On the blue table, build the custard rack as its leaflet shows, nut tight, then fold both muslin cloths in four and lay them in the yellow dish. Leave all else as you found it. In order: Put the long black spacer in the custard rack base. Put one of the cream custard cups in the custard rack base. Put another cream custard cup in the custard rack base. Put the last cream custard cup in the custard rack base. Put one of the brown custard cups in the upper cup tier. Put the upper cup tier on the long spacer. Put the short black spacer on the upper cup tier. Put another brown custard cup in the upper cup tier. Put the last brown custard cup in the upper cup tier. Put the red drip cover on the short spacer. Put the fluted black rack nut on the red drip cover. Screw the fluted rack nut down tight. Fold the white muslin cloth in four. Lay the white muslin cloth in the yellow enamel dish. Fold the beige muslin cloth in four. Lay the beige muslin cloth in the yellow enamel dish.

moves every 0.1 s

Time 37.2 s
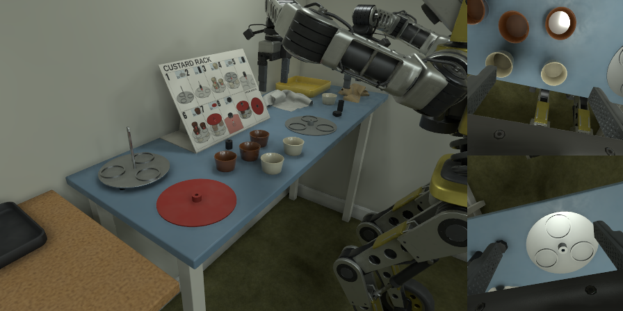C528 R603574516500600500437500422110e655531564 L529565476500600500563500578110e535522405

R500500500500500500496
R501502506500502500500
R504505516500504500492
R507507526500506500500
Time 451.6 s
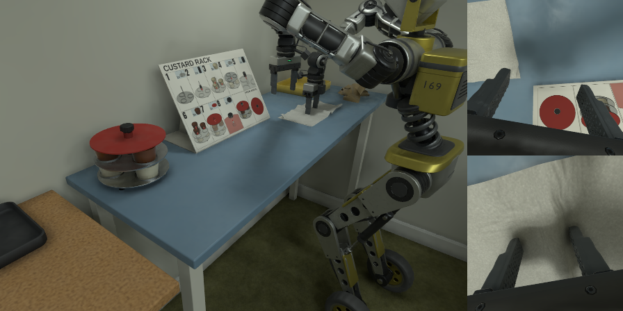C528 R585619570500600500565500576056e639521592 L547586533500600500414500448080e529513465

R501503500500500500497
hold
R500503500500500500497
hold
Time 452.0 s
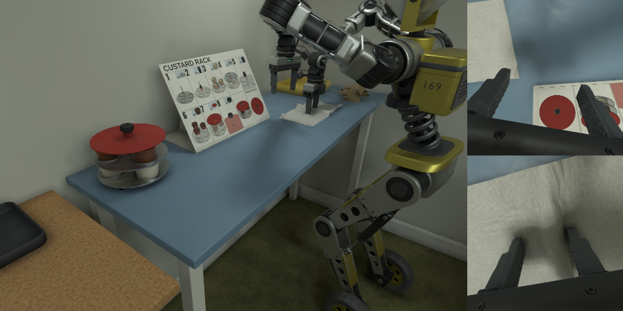C528 R585619570500600500565500576051e639521592 L547585533500600500414500448080e529513465

R501504500500500500496
hold
R501503500500500500497
hold
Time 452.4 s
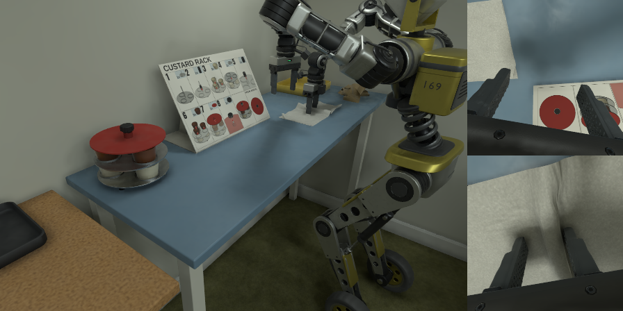C528 R585619570499600501565500576044e639521592 L547586533500600500414500448080e529513465

R501503500500500500497
hold
R500504500499500499497
hold
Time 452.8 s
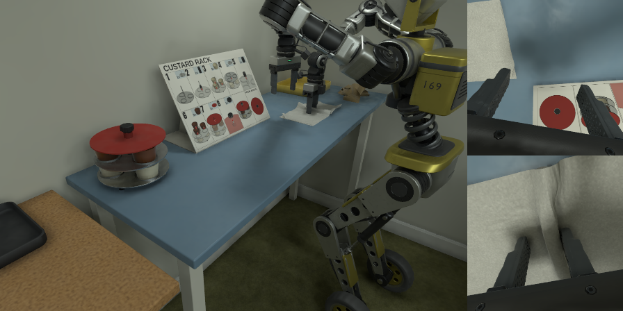C528 R585619570500600500565500576038e639522592 L547585533500600500414500448080e529513465

R501503500500500500497
hold
R501503500500500500497
hold
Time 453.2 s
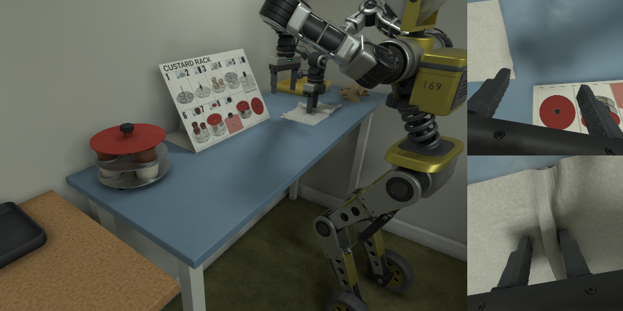C528 R585619570499600500565500576033e639521592 L547586533500600500414500448080e529513465

R500504500500500500496
hold
R501503500500500500496
hold
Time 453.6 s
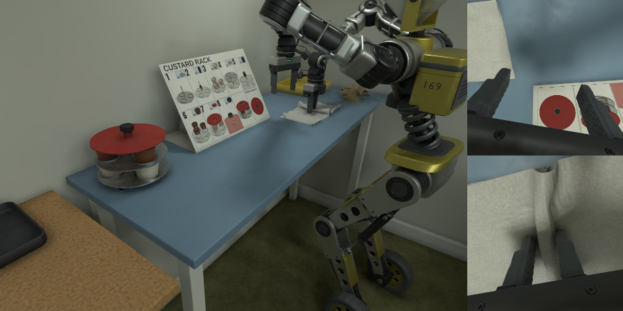C528 R585619570499600501565500576025e639521592 L547586533500600500414500448080e529513465

R500504500500500499496
hold
R500503500499500500497
hold
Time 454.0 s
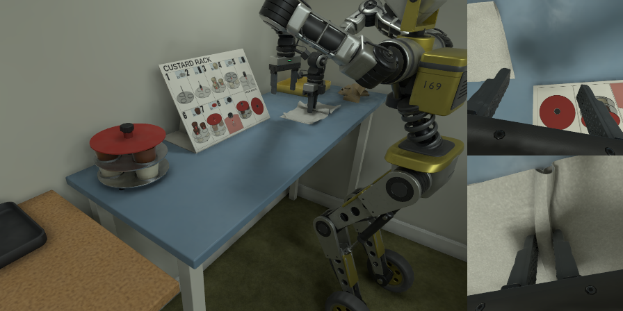C528 R585619570500600500565500576019e639522592 L547586533500600500414500448080e529513465

R501503500500500500497
hold
R500504499500500500497
hold
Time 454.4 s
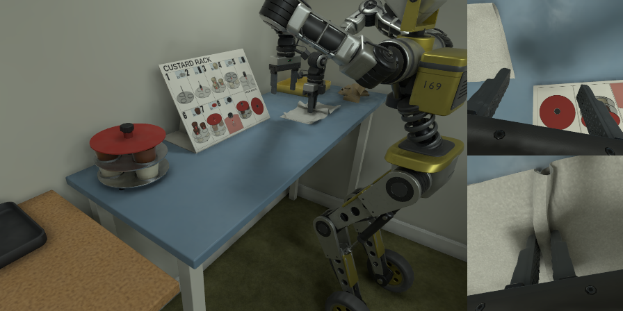C528 R585619570499600500565500576013e639521592 L547585533500600500414500448080e529513465

R501503500500500500497
hold
R500503500500500500495
hold
R500504500
hold
R500503500500500499494
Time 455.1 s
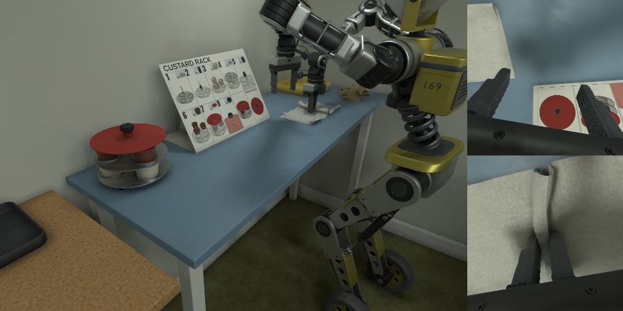C528 R585619570499600500565500576012e639521592 L547585533500600500414500448080e529513465

hold
R500503499500500500494
R500504499500500500494
R500504500499500500495
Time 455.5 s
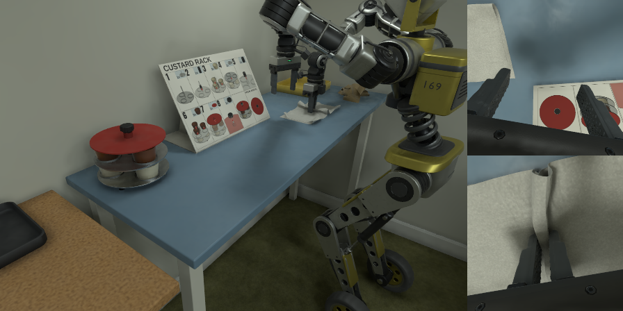C528 R585619570500600501565500576011e639521592 L547585533500600500414500448080e529513465

hold
hold
hold
hold
R500498500
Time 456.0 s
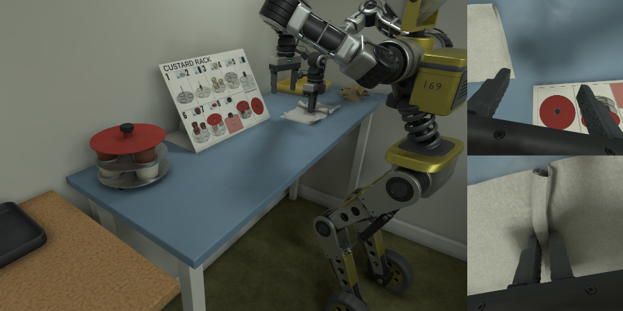C528 R585619570500600500565500576011e639522592 L547585533500600500414500448080e529513465

R501495500
R500491499
R500487499
R500485500
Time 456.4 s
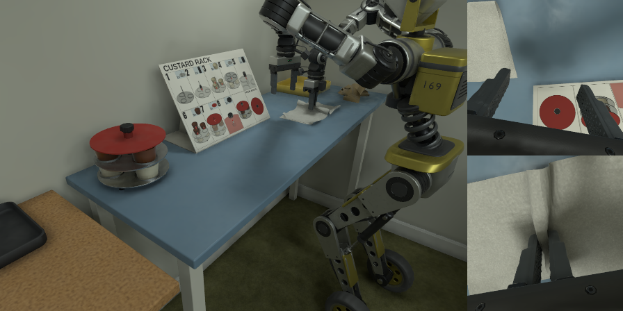C528 R585614570500600500565500576010e641520592 L547585533500600500414501448080e529513465

R500485500
R500485500
R500485500
R500486500
